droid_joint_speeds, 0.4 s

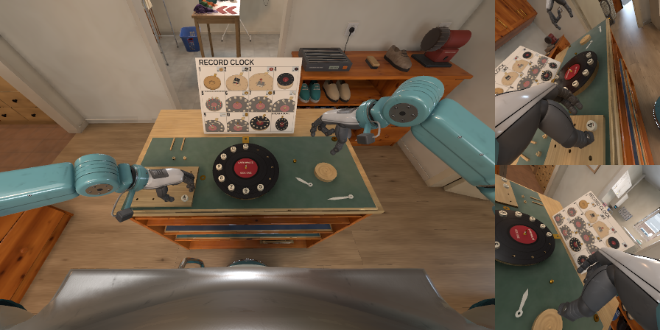R joints 49 57 -40 119 62 -73 18, 472 -234 177, 1 0 -100, 86 51 1, 47, tips 15 5 124, 15 89 124, 6 43 74. L joints 66 74 -92 131 56 -37 14, 352 214 69, 0 0 -100, -62 78 -1, 48, tips 15 -15 125, 24 -78 125, 6 -78 125. Torso joints 367. Base. Head 0 55. Camera 121 0 552, 57 0 -82, 0 -100 0

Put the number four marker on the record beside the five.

[0.00, 0.00, 0.00, 0.00, 0.00, 0.00, 0.00, 0.51, 0.000, 0.000, 0.000, 0.000, 0.000, 0.000, 0.000, 0.000, 0.000, -0.01, 0.00, -0.01, -0.02, -0.01, 0.02, -0.01, 0.50, 0.000, 0.000, 0.000, 0.000, 0.000, 0.000, 0.000, 0.000, 0.000, 0.000, 0.000, 0.000, 0.000, 0.00, 0.00]
